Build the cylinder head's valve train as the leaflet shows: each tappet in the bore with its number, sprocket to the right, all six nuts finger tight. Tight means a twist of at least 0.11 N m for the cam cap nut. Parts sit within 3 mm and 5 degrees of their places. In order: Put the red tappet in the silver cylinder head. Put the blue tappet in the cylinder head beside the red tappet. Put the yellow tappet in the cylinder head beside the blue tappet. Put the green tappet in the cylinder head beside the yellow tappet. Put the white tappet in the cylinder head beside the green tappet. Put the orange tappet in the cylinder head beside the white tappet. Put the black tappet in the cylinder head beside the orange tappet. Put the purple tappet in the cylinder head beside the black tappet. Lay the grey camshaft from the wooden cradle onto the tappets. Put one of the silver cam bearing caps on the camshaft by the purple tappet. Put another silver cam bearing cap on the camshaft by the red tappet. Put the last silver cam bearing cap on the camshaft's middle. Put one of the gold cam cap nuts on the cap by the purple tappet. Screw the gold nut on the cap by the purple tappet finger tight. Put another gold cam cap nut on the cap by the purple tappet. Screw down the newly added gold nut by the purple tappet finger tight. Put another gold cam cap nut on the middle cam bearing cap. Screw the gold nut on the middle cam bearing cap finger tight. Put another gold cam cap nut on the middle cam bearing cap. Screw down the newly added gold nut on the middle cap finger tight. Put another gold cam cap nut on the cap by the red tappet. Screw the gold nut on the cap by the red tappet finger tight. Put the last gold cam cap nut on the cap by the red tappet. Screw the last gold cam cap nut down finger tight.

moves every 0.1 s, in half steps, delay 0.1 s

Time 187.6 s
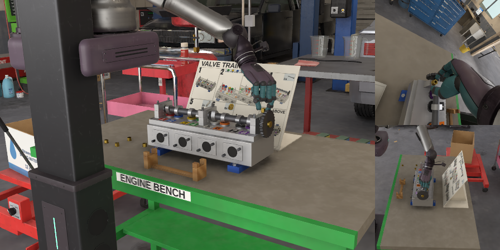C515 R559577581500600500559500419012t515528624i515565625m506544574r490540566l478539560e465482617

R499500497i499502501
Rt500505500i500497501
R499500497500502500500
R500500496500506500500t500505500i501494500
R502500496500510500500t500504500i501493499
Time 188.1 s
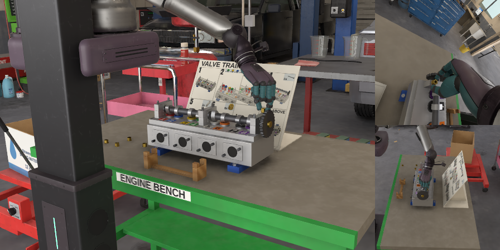C515 R558577581500600500558500419007t515532624i515563626m506544574r490540566l478539560e465482617

R501500498500516500500t500504500i501493500
R501500498500524500500t499500500i500498500
R499500497500536500500t500505498i500494498l500500499
R499500497502550501500t501510496i501489495m500500497r500500497l501500497
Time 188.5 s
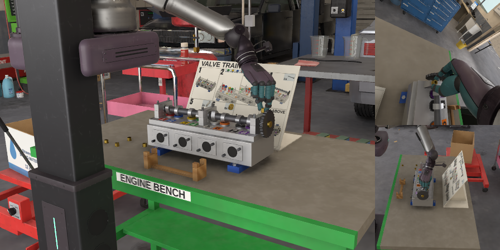C515 R559577581500600499550499413004t515533625i516559626m506544574r490540566l478539560e465484617

R499500497502572501500t502515495i502485494
R501500498502598501500t502513496r500500497
R501500498500622500500t502513496m500500497r500500497l501500498
R501498498500636500500m500500497l501500498
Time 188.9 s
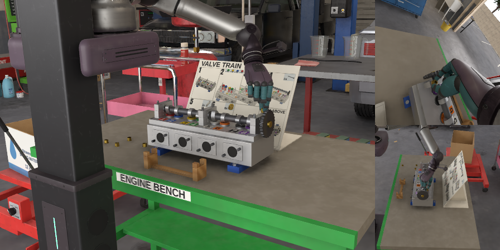C515 R559577581500600500508500400001t514534624i516558625m506544571r490540563l479539557e471489617

R501498498500644500500t503513496r500500497l500500498
R501498498501648503500m500500497r500500497l500500498
R501500498501648503500
R501498498502648501500m500500497r500501497l500501498
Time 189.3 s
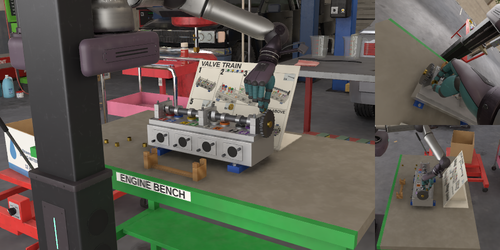C515 R559577581501600499433500426002t514535624i516558625m506544568r490540560l479539554e491491610

R501498498502648501500
R499498497503650499500m500500497l500501498
R501498498503650499500
R501498498503650499500t504513496m500500497r500501499l500501499
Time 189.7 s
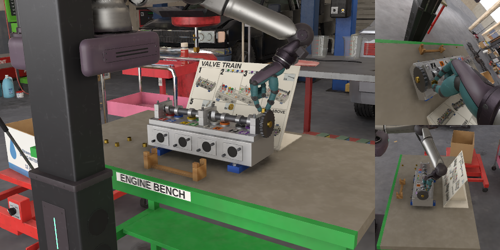C515 R559577581500600499400500500002t514534624i516558625m506544565r490541557l479540552e508488600

R501500498503650499500
R501500498503650499500e512452484
R499498497503650499500m500501500r499501499l500501500
R500498496503652499500
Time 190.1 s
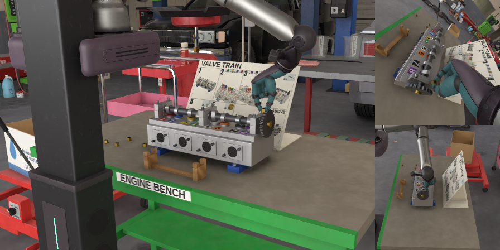C515 R559577581500600499434500575002t515534624i516558625m506544563r490542557l478541551e513481595

R500500496501652498500
R499500497500650500500e455438523
R497500496500648500500
R497498496500648500500
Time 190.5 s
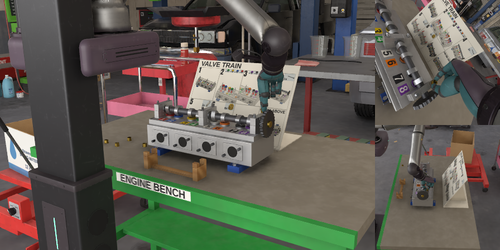C515 R559578581500600500514500599002t516534624i516558625m506545563r489542556l478542551e510471596

R497498496498648499500e416444539
R497498496498648499500
R497500496498648499500
R497500496498650499500
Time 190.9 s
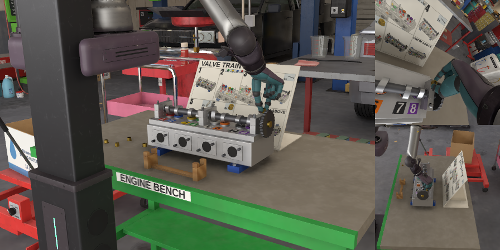C515 R559578581499600501584500555003t516534624i516557625m506545563r489542556l478542551e498461602

R496500498498650499500
R496500498498650499500
R496500500498648499500t501515495i502488496r500501500
R497500501497648501500e476520517
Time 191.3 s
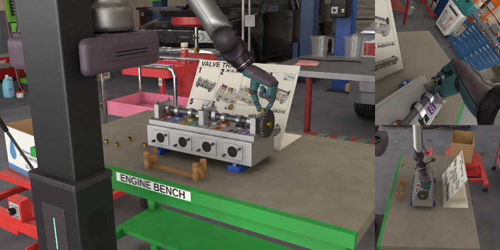C515 R559578580500600501596500473003t516533624i516557625m506545563r489542556l478542551e485456606

R497500501499648502500
R500500500499648502500
R500500500499648502500
R500500500499648502500
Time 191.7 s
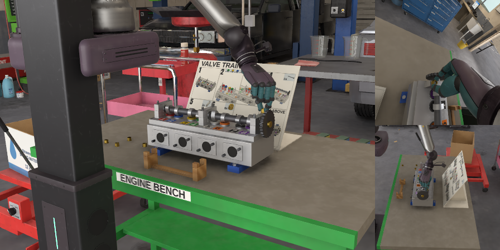C515 R559578580501600501543500410002t515534624i516558625m506545563r490543556l478542551e483460608

R500500500499646502500
R500500500499640502500
R501500498501622503500
R501498498501600503500
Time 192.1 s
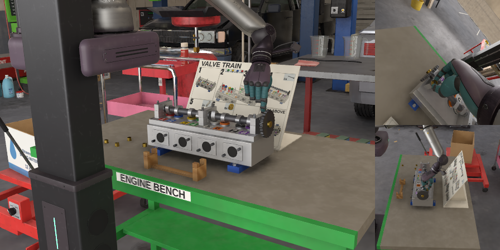C515 R558578581501600500462500407002t515534624i516558625m506545563r490543556l478542551e496469605

R503498499501570503500
hold
hold
hold
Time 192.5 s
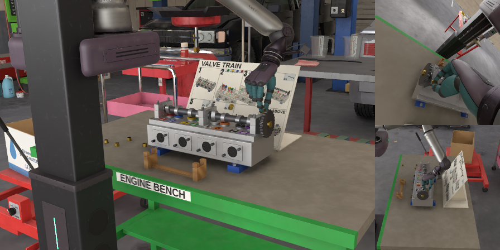C515 R559578581500600499430500428002t514534624i516558626m506545563r490543556l478542551e506472600

hold
R501500498500498500500t503510497i502490496
R499500497500492500500t501503499i501496499
R499498497500476500500t500499500i500501500
R499496497500454500500t500497500i499503500
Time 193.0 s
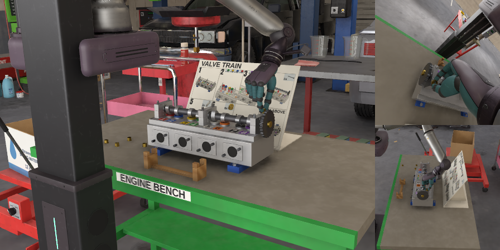C515 R559578581500600500431500428003t515534624i516559626m506545563r490543556l478542551e506473599

R499494497500422500500t500495500i499505500
R499494497500392500500t500493500i499508499m500499505r500498503l501498503
R498494499500370500500t500496501i499506500m500500505r500499503l500499503
R498494499500358500500i500503500m500500505r500498507l500499504e406446532
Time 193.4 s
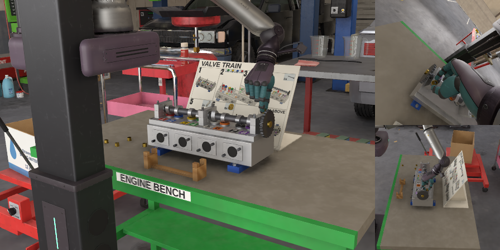C515 R559577580500600500461500408010t514529624i515564625m506545564r490543557l478542552e499469604

R498496499500354500500t501500500m500500502r500500504l500499502
R498498499500352500500i500499500m500498505r500500504l501498504
R498498499499350497500r500500502
R499498497499350497500m500499504r500500502l501499503
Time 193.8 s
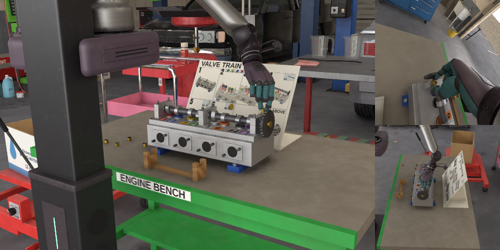C515 R559577581499600500540501409012t515527624i515565625m506544569r490541563l478540556e485460608

R499498497501352498500m500500502r500500502
R498500499500352500500m500501502r500500501l500500502e526486484
R498500499502352501500r500499501
R496500498502352501500e569518478
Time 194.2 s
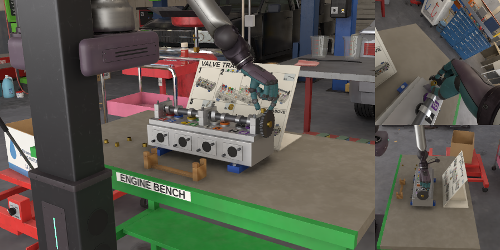C515 R559577580500600499595500470012t515527624i515567625m506543573r490541565l479539559e483455606

R495500497502352501500
R496500496502352501500e592542467
R497500496504352502500
R498500495504352502500e590552462
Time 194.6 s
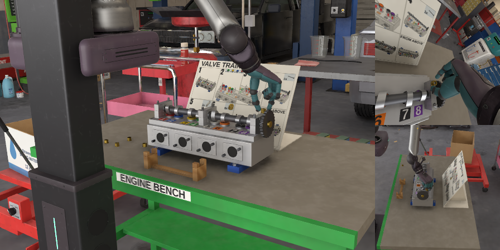C515 R559577581500600499585500552013t515527624i515567626m506544574r490540566l478539560e495458602

R499498493504352502500
R499500493502352501500
R499500493501352503500e558566473
R499500493501352503500
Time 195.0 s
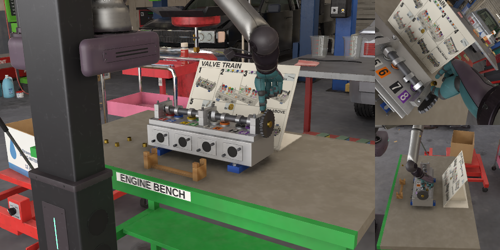C515 R559577581501600500518500598013t515527624i515567626m506544574r490540566l478539560e508467596

R501500494499352502500
R500500496499352502500
R502500496500352500500
R502500496500352500500
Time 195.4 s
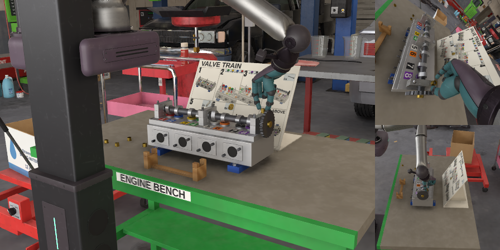C515 R558577581500600500438500578012t515528624i515567626m506544574r490540566l478539560e513477594

R502500496500352500500e472554529
R501500498499352502500
R500502500497352501500
R500502500498352499500
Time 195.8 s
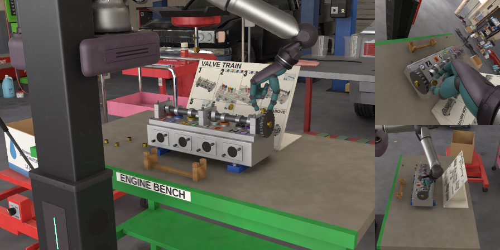C515 R559577580500600501400500506012t515528624i515567626m506544574r490540566l478539560e510485598

R500504500498352499500
R500504500500352500500
R500502500498350499500
R503500499498350499500
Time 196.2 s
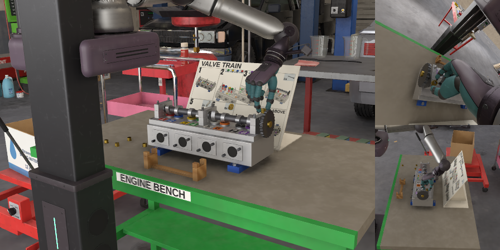C515 R558578580500600501429500429012t515528624i515567626m506544574r490540566l478539560e496489608

R501498498499354497500
R501498498499360497500
R500498500499378497500e397474523
R501496498499402497500
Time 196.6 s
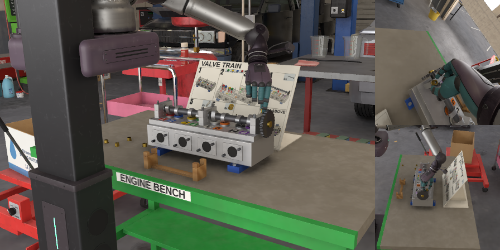C515 R558578580499600501505501400012t515528624i515567626m506544574r490540566l478539560e476487616

R501498498499438497500
R502498496499468497500
hold
hold
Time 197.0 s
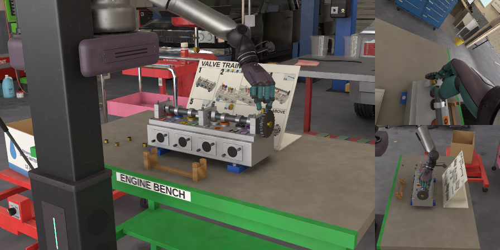C515 R558577581500600500547500412012t515528624i515565625m506544574r490540566l478539560e467483617

hold
hold
Ri500502500
hold
R502502496
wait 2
R502500496500502500500t500504500i500498500
R502500496502504501500
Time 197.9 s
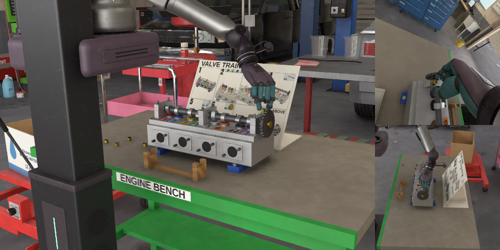C515 R559578581501600500548499412012t515527624i515565625m506544574r490540566l478539560e466483617

R502500496502508501500i500497500
R501500498502512501500t500504500
R499500497500520500500i500497500
R499500497500530500500t499503500
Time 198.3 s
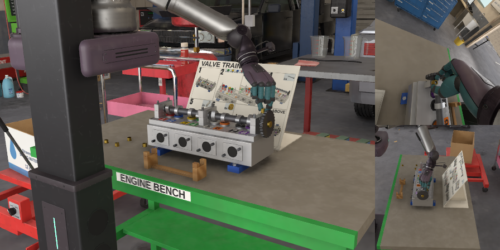C515 R559578581500600500545500411006t516532624i516562625m506544574r490540566l478539560e467483617

R501498498500544500500t499499500i500497500
R502498496500560500500i500497500
R502500496500586500500i500499500
R501500498500612500500t501506499i501497499m500500499l501500499
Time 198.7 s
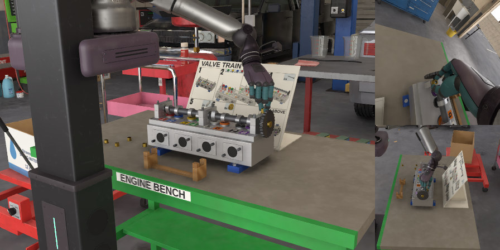C515 R559578581500600500524500403005t515532624i516560625m506544574r490540566l478539560e470487617

R501500498502632501500t501512497i501492497m500500497r500500497l501500497
R499500497501644503500t502515495i502488495
R499500497501648503500t502513496m500500497r500500497
R499498497501650503500i502487496m500500497r500500497l501501497
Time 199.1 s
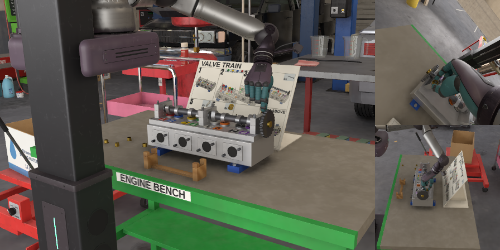C515 R559578581501600500457500410002t515534624i516559625m506544572r490540564l479539558e487490612

R499498497502650501500m500500497
R499498497502652501500m500500497r500500497
R500498500502652501500m500500497r500501497l500500498
R500498500504652502500
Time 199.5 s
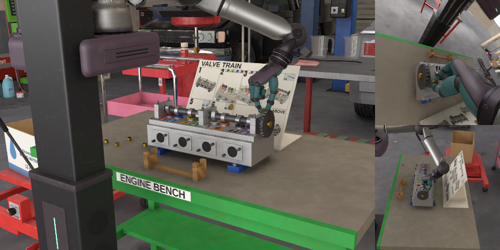C515 R559578580501600499404500473002t515534624i516559625m506544569r490540561l479540555e506489602

R500500500503652499500t502513496m500500497r500501497l500500498
R500498500503652499500
R500498500503652499500m500500497r500501498l500501498
R501500498503652499500e493442496
